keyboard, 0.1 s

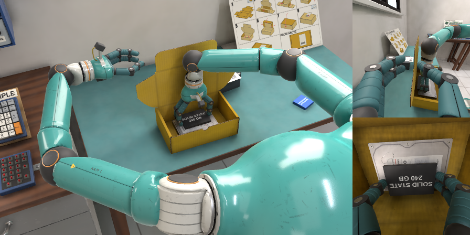R 29 913 969, 0 100 -1, -94 0 -35, 97, tips 0 -58 145, 12 56 146, -12 56 146. L -148 662 962, 86 14 48, 49 3 -87, 24, tips 0 21 145, 12 -20 146, -12 -20 146. Base. Camera 952, -3 69 73, 100 4 0

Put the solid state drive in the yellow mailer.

R> z5 thumb 0 -2 0 index 0 2 0 middle 0 2 0
